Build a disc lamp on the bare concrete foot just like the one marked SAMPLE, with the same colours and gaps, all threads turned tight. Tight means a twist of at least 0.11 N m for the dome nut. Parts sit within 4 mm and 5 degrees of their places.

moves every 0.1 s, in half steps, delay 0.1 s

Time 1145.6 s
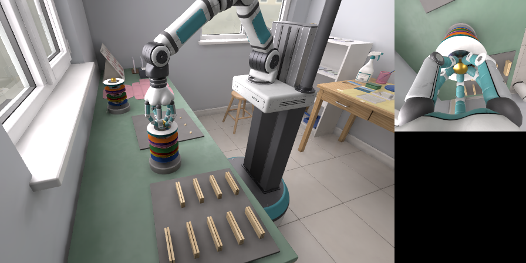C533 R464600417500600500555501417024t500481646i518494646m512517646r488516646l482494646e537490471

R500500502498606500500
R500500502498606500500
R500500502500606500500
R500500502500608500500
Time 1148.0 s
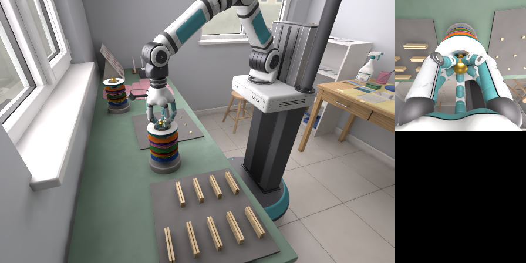C533 R465600416500600500561500579024t500481646i518494646m512517646r488516646l482494646e537491472

Rt500509495i487505493m493488493r507489493l513505493
Rt500502499i497501499m498497499r502497499l503501499
Rt500499500i501500500m500501500r500501500l499500500
hold
Rt500500499i501500499m501500499r500500499l500500499
Rt500499499m501500499r500500499l500500499
Rt500497500i504499500m503503500r498503500l497499500
Rt500495500i505499500m504504500r497504500l494498499
Rm503504501l494498500
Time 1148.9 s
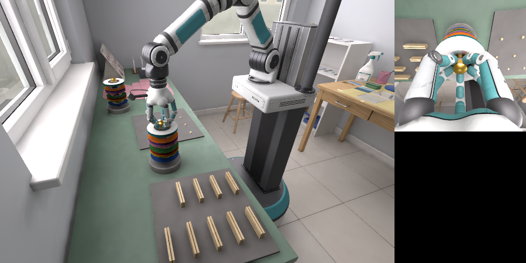C533 R464601417500600500561500580030t500477646i521493646m513519645r486518646l479493647e537491472

Rt500498501m501502501l497499500
R500498502500498500500t500499501i502499501
R500496502500488500500
R502494502500468500500
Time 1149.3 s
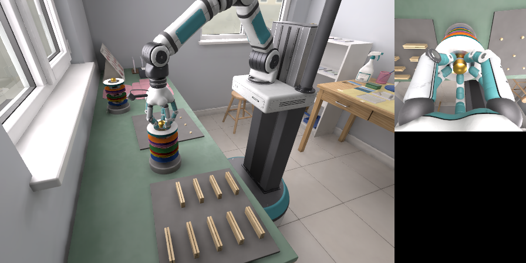C533 R464601417500600500560500580038t500473647i525492646m516522647r484522646l474491646e537491472

R502494502500434500500
R502496502500408500500
R500498502500396500500
R500498504500394500500
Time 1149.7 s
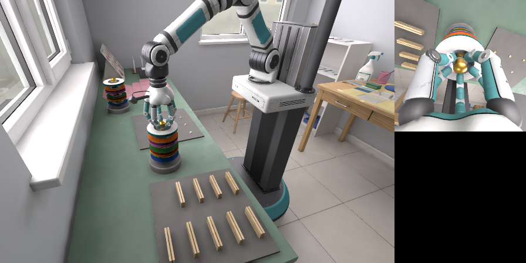C533 R464600416500600500520500598038t500473647i526491647m516522647r484522646l474491646e537491471

R502498504500394500500
R502498502500394500500
R500498502500394500500
R500498502500394500500
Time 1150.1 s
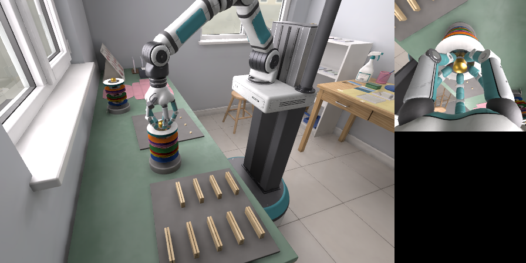C533 R465600416500600500445500583038t500473647i526491647m516522647r484522646l474491646e537490471

R500498504500394500500
R502498504500394500500
R502498502500394500500
R502498502500394500500
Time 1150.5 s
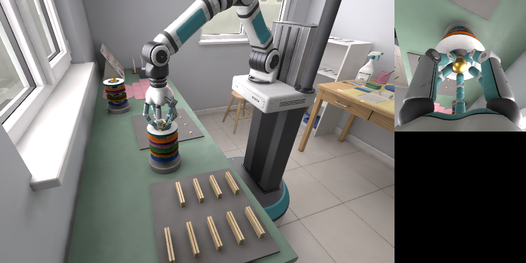C533 R464600417500600500402500520038t500473647i526491647m516522647r484522646l474491646e537490472

R500498502500394500500
R500498502500394500500
R500498502500394500500
R502498502500394500500
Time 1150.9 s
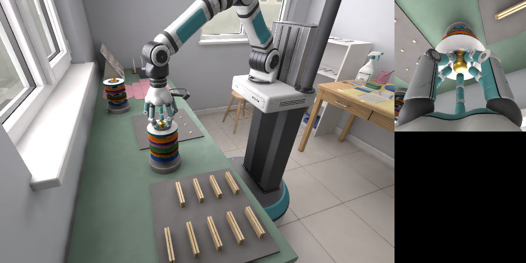C533 R464600416500600500417500444038t500473647i526491647m516522647r484522646l474491646e537490472

R502498504500396500500
R502496504500396500500
R500496502502394500500
R500498502502394500500
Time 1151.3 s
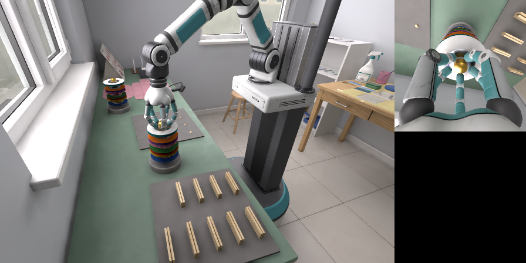C533 R465600417500600500480500402038t500473647i526491647m516522647r484522646l474491646e537490472

R502500502500394500500
R502498504500394500500
R500496504500394500500
R500498502500394500500
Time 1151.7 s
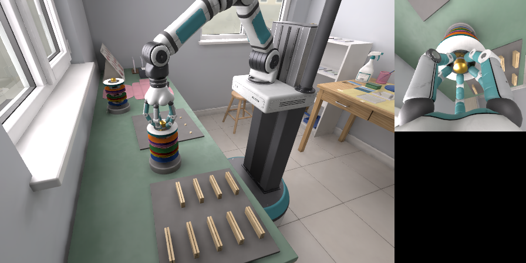C533 R464600417500600500556500417038t500473647i526491647m516522647r484522646l474491646e537490472

R502498502500402500500
R502498502500438500500
R502498502500476500500
hold
